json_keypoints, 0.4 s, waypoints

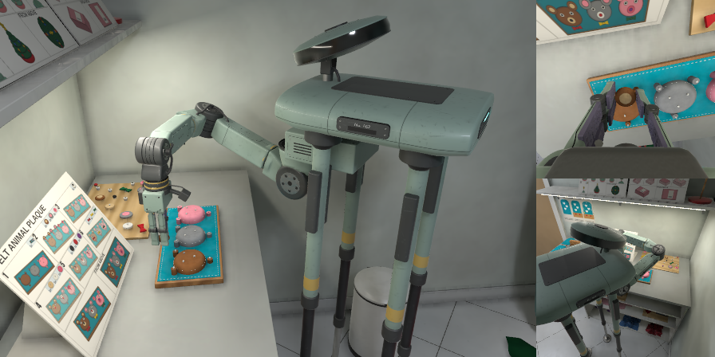R 457 354 109, 1 0 -100, 46 -89 1, 32. Base. Camera -307 1060 752, 47 -77 -43, -85 -52 1
{"arm": {"points": [456.3, 354.2, 228.5, 445.5, 376.8, 108.3, 469.1, 330.7, 108.7]}, "base": [0.0, 0.0, 0.000]}

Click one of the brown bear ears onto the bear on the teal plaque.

{"arm": {"points": [399.5, 380.9, 212.8, 389.8, 399.7, 92.7, 409.9, 361.9, 92.8]}, "base": [-0.3, 0.0, 0.000]}
